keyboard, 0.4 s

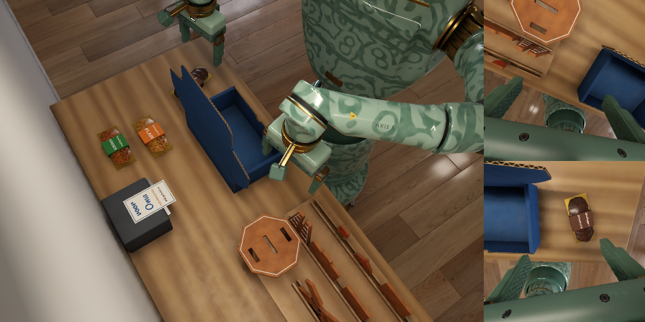R -71 768 685, -3 100 -4, -74 0 67, 95. L 120 739 357, 0 100 0, -72 0 69, 110. Base. Camera 1793, 3 89 45, 100 -3 0

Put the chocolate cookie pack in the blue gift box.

R> a14 f59 w37 k6 q3 j5 x15
